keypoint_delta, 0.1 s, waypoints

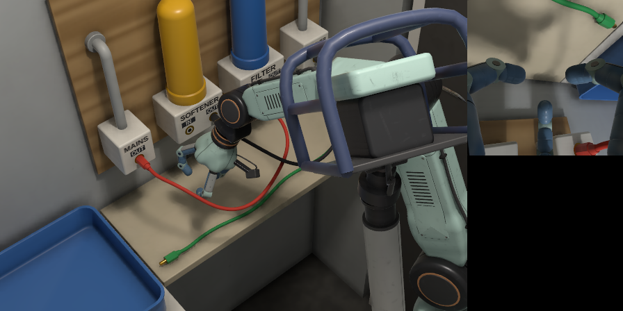R -140 1149 1038, -42 90 4, -77 -34 -54, 46, tips 0 -31 133, 27 16 132, -27 15 133. Camera 1276, -4 72 70, 100 6 0

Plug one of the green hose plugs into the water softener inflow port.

R471559478489502487516501448t500499500i500500500m500501500
